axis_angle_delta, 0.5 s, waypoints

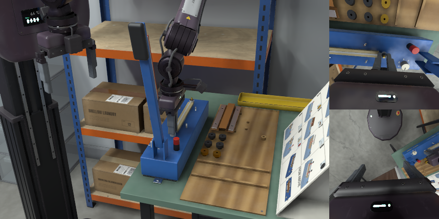R 268 -32 325, 0 0 -100, 0 100 0, 110. L 310 257 85, 0 0 -100, 47 -88 0, 14. Base. Camera 1037 -448 676, -65 60 -46, 69 72 -3

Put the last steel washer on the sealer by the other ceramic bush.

right position: 0.0 0.0 0.0
left position: -0.1 0.0 -0.2; rotation: -0.98 -0.15 -0.16 0.1; gripper: 2.9
